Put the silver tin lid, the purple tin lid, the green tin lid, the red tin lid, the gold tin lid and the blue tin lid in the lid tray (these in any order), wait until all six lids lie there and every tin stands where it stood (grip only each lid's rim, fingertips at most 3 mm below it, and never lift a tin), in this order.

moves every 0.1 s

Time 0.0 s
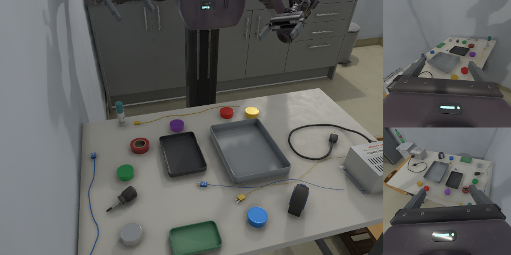C538 R458579498553556436423501437110e398561614 L574603514446522419424529558110e618640622

R500499501 L500499501
R500500501 L500500501
Re500496501 Le496498504
Re500492502 Le492495508
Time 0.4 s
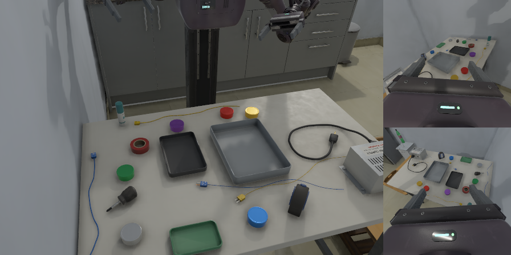C538 R458579498553556436423501437110e398561614 L574603514446522419424529558110e618640622

Re501489502 L501500502e490492510
Re501486503 Le489490512
Re501483503 L500500501e487487512
Re501482503 Le486485513
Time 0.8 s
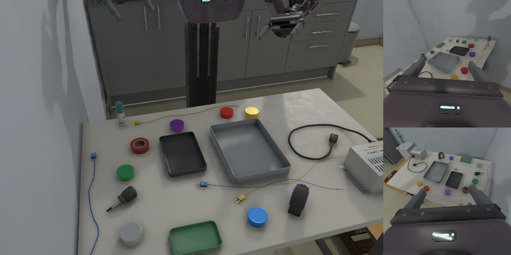C538 R458579498553556436423501437110e399555615 L574603514446522419424529558110e613635627

Re501482502 Le487484513
Re501482502 Le488484512
Re501483501 Le489485510
Re500485500 Le491487508
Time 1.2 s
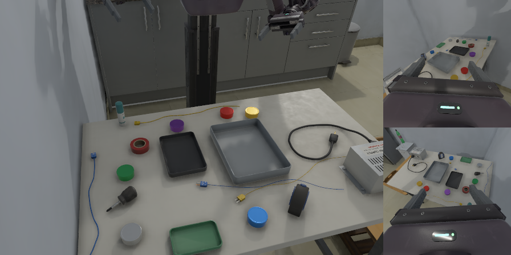C538 R458579498553556436423501437110e399547616 L574604514446522419424529558110e607628632

R501499502e500488500 L501499501e494489506
Re500492500 Le497493503
hold
hold
hold
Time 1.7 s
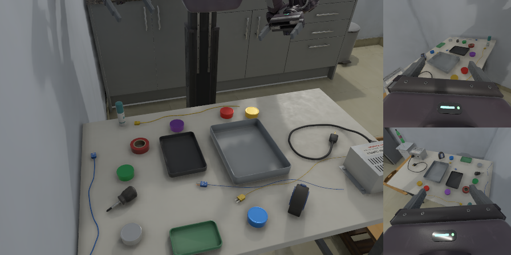C538 R458579498553556436423501437110e399543616 L574604514446522418424529558110e605625634

B500502507
B501508523
R502498501 B501514540
B501517549
